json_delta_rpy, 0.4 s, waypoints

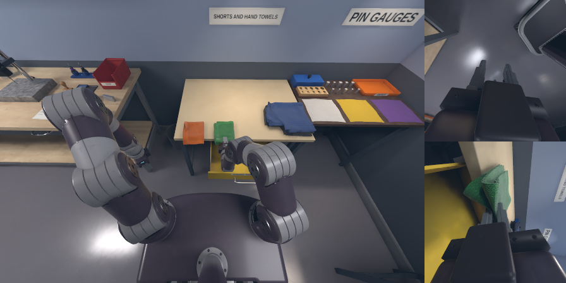R 548 -83 817, 96 0 -28, 28 0 96, 13. L 335 350 893, 1 0 -100, -82 -58 -1, 41. Base. Head 0 56. Camera 14 2 1594, 56 0 -83, 0 -100 0

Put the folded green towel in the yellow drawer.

{"right": {"position": {"x": 12.0, "y": 2.0, "z": 158.2}, "rotation": {"roll": -0.2, "pitch": 11.2, "yaw": 22.8}, "grip": 0.07}, "left": {"position": {"x": -0.3, "y": -0.2, "z": 0.2}, "rotation": {"roll": 0.1, "pitch": -0.1, "yaw": 0.0}}}
